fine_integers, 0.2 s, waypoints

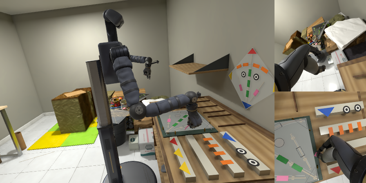R 452 -309 939, -20 59 -78, 52 -61 -59, 0, tips 15 39 124, 17 51 125, 7 45 63, -10 42 56, -22 41 51. L 400 440 1143, 0 0 -100, 0 -100 0, 33, tips 15 -23 125, 24 -71 126, 6 -71 125, -10 -40 66, -21 -39 59. Base. Camera 19 -1043 1427, 15 95 -27, 98 -18 -11
45232,-30916,93863,-23503,-7624,73,0,1517,3935,12363,1676,5055,12501,654,4492,6320,-1022,4196,5611,-2150,4084,5118,39987,43956,114338,-31399,-38,-31,3257,1454,-2297,12457,2385,-7053,12570,645,-7056,12532,-968,-4011,6636,-2103,-3938,5919,0,0,0

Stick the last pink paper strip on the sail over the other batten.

46806,-26497,93802,-21473,-12023,2093,45,1594,4548,12139,1810,4425,12298,655,4500,6321,-998,4186,5647,-2105,4083,5117,40045,44006,114295,-31451,-43,75,3297,1466,-2305,12459,2387,-7047,12572,645,-7022,12536,-977,-4002,6610,-2170,-3911,5935,-3,-1,-1
